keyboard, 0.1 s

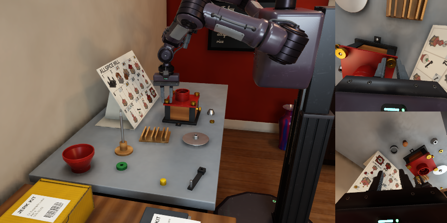R 73 252 1440, -27 95 -15, 65 7 -75, 40. L -7 446 1157, 1 100 0, -99 1 11, 24. Base. Camera 553, 0 40 92, 100 1 0

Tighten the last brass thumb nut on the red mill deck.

L> e12 x24
